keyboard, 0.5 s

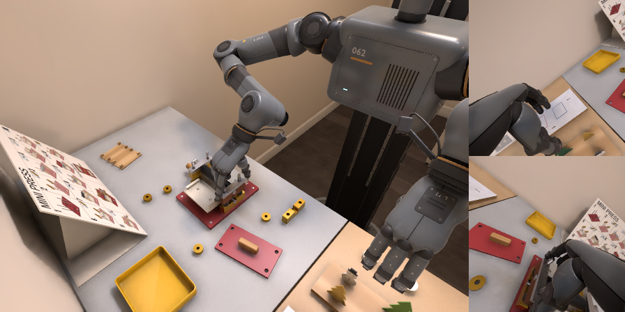R -28 573 504, -1 100 0, -78 -1 -62, 69, tips 17 -13 122, 29 101 125, 6 43 75, -13 40 67. L 225 411 218, -1 100 0, 71 0 71, 58, tips 17 -10 124, 27 -84 125, 6 -84 124, -16 -85 121. Base. Camera 666, -2 68 73, 100 3 0

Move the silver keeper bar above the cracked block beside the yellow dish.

R> f1 w1 x8 thumb 0 8 2 index -1 -10 2
